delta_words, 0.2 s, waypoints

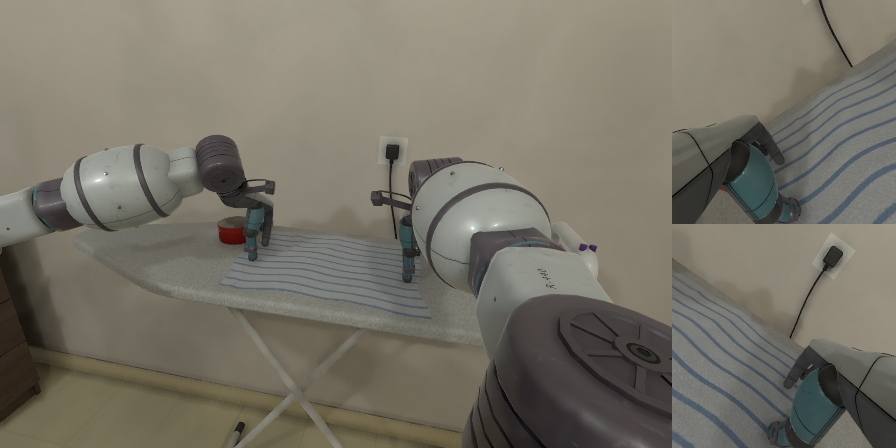R 173 368 695, -1 100 0, 17 0 99, 35, tips 22 20 153, 22 97 154, 8 54 93. L -172 367 769, 0 100 0, -18 0 -98, 36, tips 21 -19 153, 22 -97 155, 8 -54 93. Camera 1267, 1 37 93, 100 -4 0

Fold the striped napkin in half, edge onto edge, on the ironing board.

R down 4 near 1 tipaway 0 close 6t500505500i500495500m500500500 L down 4 near 1 tipaway 0 close 5t500495500i501505500m500500499
